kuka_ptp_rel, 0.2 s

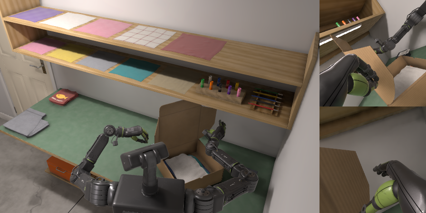R joints 70 50 -80 89 -16 -53 156, 709 -309 260, 90 29 -32, 41 -82 40, 96, tips 15 -12 123, 21 106 124, 4 106 126, -12 107 121, -28 104 102. L joints 48 40 -25 101 105 -65 -37, 489 98 288, 14 -58 -80, -20 77 -60, 0, tips 14 -42 123, 21 -52 125, 4 -51 125, -13 -51 122, -28 -53 110. Torso joints 439. Base. Camera -681 -119 1384, 81 9 -58, 11 -99 0

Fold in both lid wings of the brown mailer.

R: PTP_REL {A1 1.70, A2 -0.34, A3 0.74, A4 -5.09, A5 4.01, A6 8.69, A7 -1.09}
L: PTP_REL {A1 0.57, A2 -1.62, A3 -0.47, A4 -1.53, A5 0.23, A6 -0.04, A7 -1.00}
